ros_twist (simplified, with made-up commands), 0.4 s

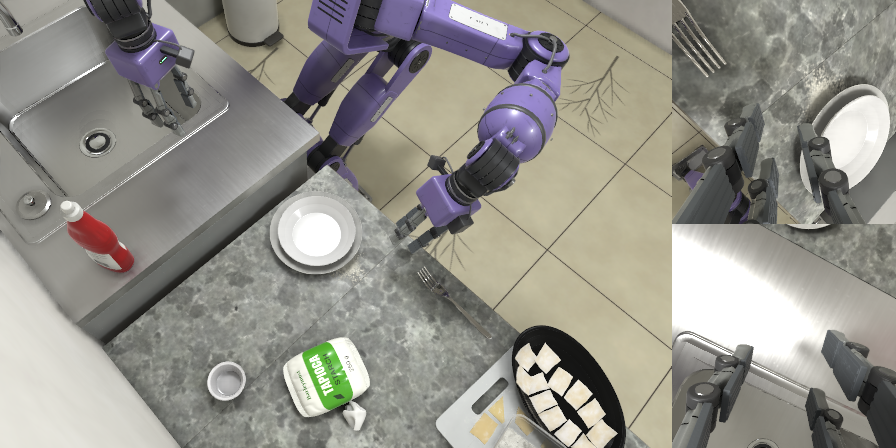R 516 182 249, -8 15 -99, 92 40 -1, 54. L 262 585 89, 46 -18 -87, 87 -12 48, 26. Camera 660 854 1044, -28 -35 -90, -81 58 3

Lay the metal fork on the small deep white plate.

right_twist: {linear: {x: -0.071, y: 0.153, z: -0.079}, angular: {x: 0.05, y: 0.42, z: -1.49}}
right_gripper: {position: 0.012}
left_twist: {linear: {x: -0.029, y: 0.243, z: 0.021}, angular: {x: 0.11, y: 0.74, z: 0.43}}
left_gripper: {position: 0.026}
